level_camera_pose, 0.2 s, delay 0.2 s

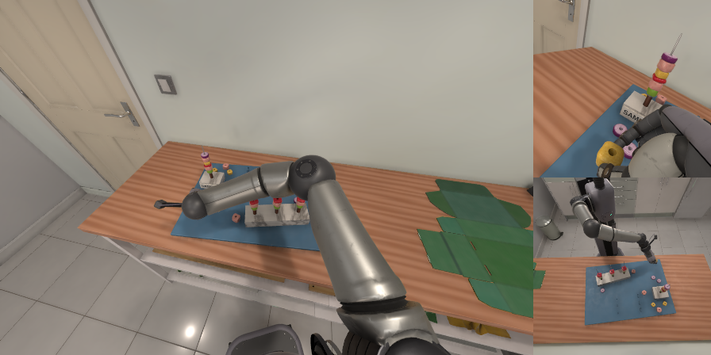R -273 519 367, -51 86 3, 5 0 100, 9, tips 13 24 104, 13 55 105, 6 36 56, -8 34 51. Base. Camera 636, 0 72 70, 100 0 0
R432630342449586503505500600009t500500500i500500500m500500500r500500500 B500500500

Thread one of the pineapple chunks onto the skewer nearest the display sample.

R447618343454587520539500592000t501515496i502486496m500500498r500500498
